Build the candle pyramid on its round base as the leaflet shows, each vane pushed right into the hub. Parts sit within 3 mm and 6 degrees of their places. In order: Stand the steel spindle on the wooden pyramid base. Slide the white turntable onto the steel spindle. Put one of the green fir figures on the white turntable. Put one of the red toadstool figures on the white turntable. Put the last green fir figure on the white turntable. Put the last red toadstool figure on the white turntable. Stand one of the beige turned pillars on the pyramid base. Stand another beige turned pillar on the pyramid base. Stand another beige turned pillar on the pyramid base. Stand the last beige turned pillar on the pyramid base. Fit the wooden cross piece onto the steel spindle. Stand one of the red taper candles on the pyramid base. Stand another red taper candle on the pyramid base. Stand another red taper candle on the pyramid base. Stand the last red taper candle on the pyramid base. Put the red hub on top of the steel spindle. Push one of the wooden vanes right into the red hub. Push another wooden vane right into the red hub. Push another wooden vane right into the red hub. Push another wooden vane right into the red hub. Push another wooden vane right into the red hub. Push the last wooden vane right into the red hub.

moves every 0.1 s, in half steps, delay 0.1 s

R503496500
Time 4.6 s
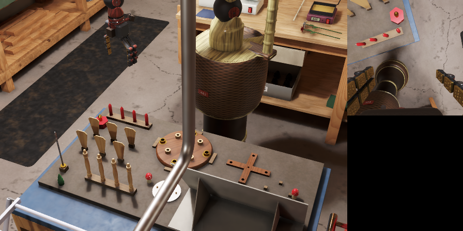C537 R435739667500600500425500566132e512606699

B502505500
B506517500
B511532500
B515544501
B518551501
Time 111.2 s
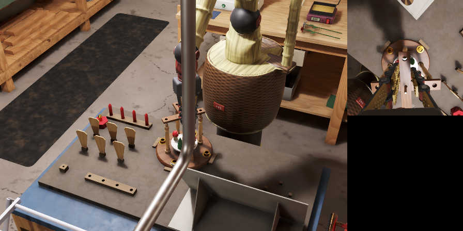C537 R504749574500600501406500465025e545614645

R501520504
R500518503
R500510503
R500502503
hold
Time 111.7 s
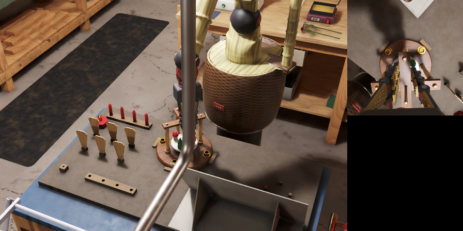C537 R504755574500600500406500465025e543616642

hold
R500496503500502500512
hold
hold
hold
hold
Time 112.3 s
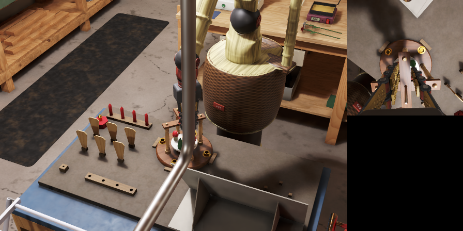C537 R504754574500600500406500466032e543616642

hold
R500488503
R500468503
R495438507500504500494
R491408514500512500500
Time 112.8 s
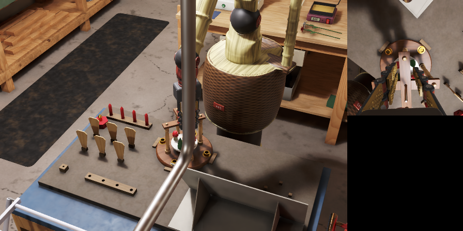C537 R504752574500600500406500466037e544615643

R476402530500518500500
R455420555500520500500
R437456577501520499500
R427492586501520499500
R424522586500520500500
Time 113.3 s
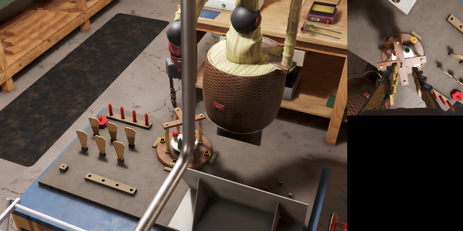C537 R496733584500600500402500480031e547607656

R426540585500520500500
R431552582501520501500
R436564581501520501500
R439572575501520501500
R443578571501520501500
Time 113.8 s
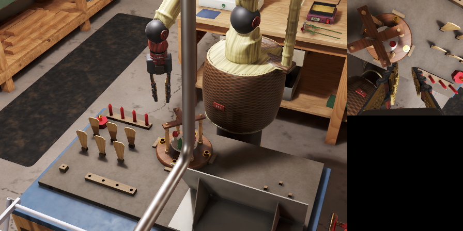C537 R478744604501600499400501497031e538610660

R445584567501520501500
R448588564501522501500
R455578558501518501500
R466560545501512504500
R480536529501506504500
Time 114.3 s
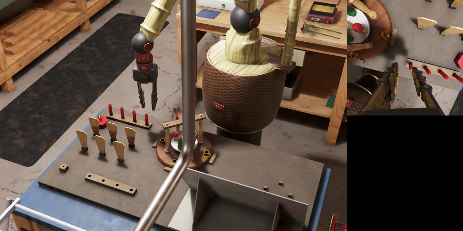C537 R464764620502600500401502515031e523618659

R494516514
hold
hold
hold
hold
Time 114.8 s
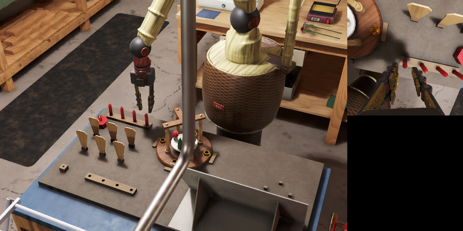C537 R461770623500600500401500517031e520621659

hold
hold
R503498500
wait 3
R501538501
R501574501
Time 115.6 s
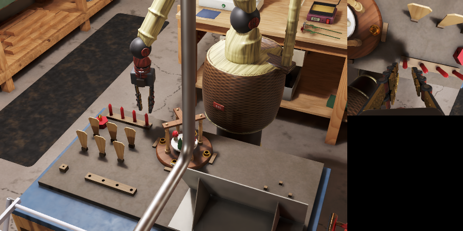C537 R462770623500600500401500517031e520621659

R504576502
R500544500
R501516501
hold
hold
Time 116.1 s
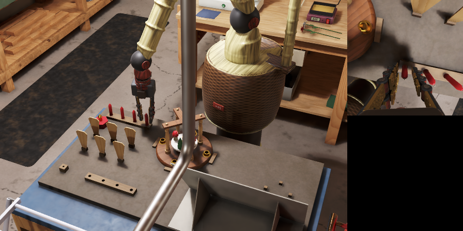C537 R461784623500600500401500517031e513629655

R503496500500500500469
hold
hold
hold
hold
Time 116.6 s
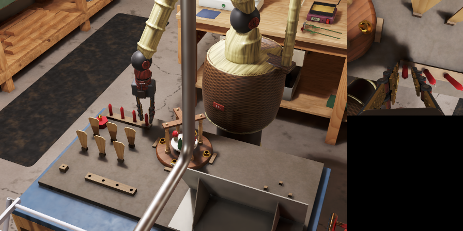C537 R461783623500600500401500517027e513629655

hold
hold
hold
hold
hold
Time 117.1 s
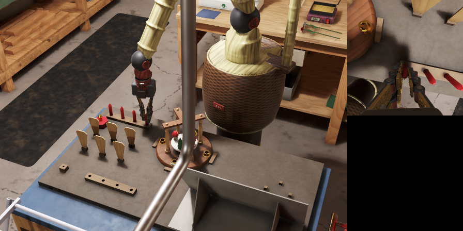C537 R462783623500600500401500517011e513629655

R501496501
R501488501
R501480501
R501470501
R506464503
R522444507
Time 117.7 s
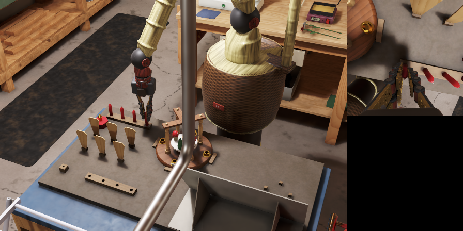C537 R461780623500600500401500517011e515627656

R545432513
R573442517
R595466518
R606484509
R604488494
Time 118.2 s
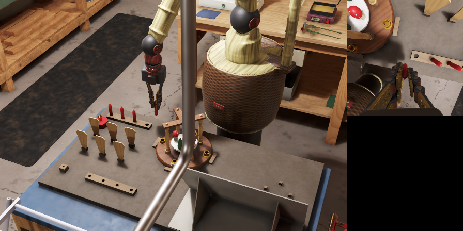C537 R475768626499600500401499517011e529616662

R600492476
R595496459
R589500443
R579504433
R567512425
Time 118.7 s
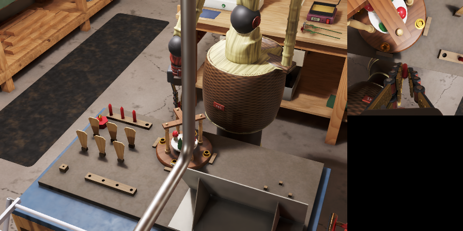C537 R499767619499600501401499517011e542612661

R554522429
R533530453
R515528481
R503516500
hold
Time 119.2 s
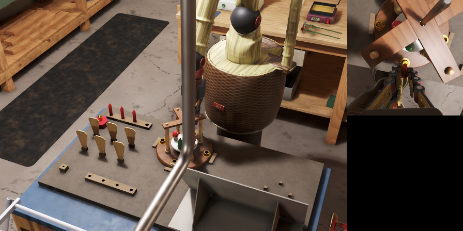C537 R511773604500600501401500517011e543616651

R500498503500500500500
hold
hold
hold
R500496503
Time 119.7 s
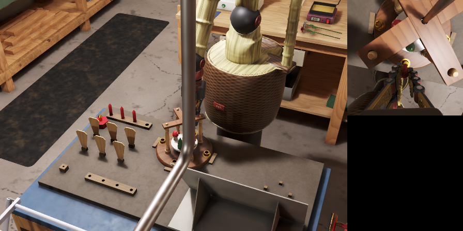C537 R511774604500600501401500517011e543616650

R498494504
hold
hold
hold
R500502503
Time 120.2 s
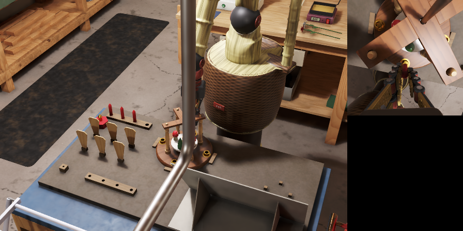C537 R511774605500600500401500517011e543616651

R500508503
R500514506
R500516503
R500518503
R500516503
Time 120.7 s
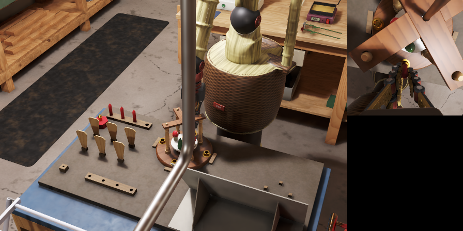C537 R511777605500600500401500517011e542618649

R500510503
hold
hold
R500498503499500501513
hold
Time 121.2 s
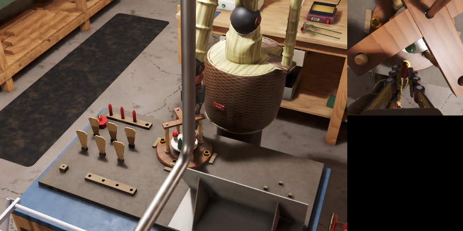C537 R511779605500600500401500517011e541619647

R500498503500500500500
hold
hold
hold
R500474503
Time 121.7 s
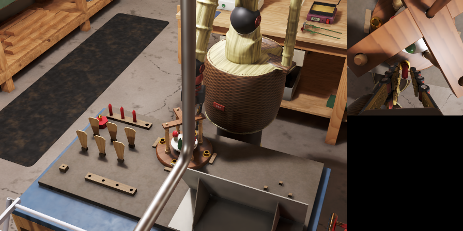C537 R511779605500600501401500517024e541619647

R500436503
R497408514500502500507
R493406539500506500500
R480430567500508500500
R465458592500510500500
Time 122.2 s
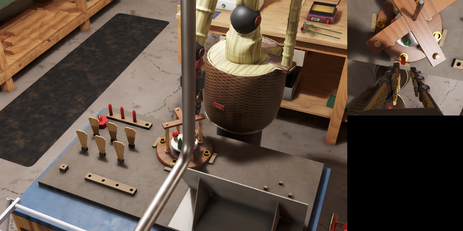C537 R510762609499600500402499519027e547611658

R446482601501510499500
R431490596501512499500
R416492583501510499500
R405494571503510500500
R396500555504510502500
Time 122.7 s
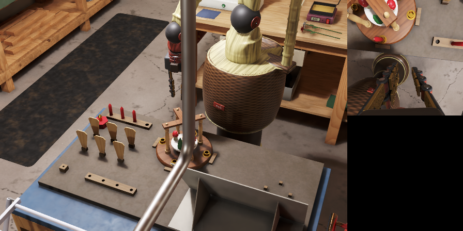C537 R494758631501600499404501528031e546607670

R389506539503512503500
R386514521501510501500
R387522504501510501500
R390530484503510503500
R396536470503510503500
